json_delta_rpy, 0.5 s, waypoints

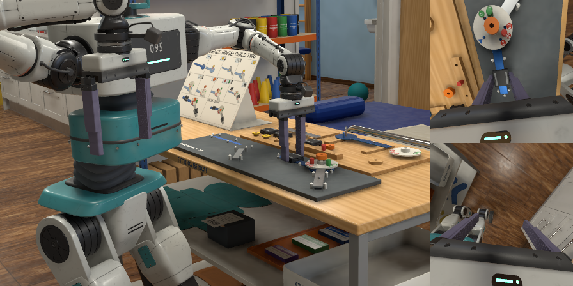R 303 -319 240, 0 0 -100, 0 -100 0, 128. L 301 401 31, 0 0 -100, -42 -91 0, 43. Base. Camera 1107 -1221 522, -53 81 -24, 84 54 -4

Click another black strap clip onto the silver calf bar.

{"right": {"position": {"x": -0.1, "y": 0.0, "z": -0.4}}, "left": {"position": {"x": 0.0, "y": 0.5, "z": 10.1}, "rotation": {"roll": 0.1, "pitch": 0.1, "yaw": 0.0}, "grip": 0.46}}
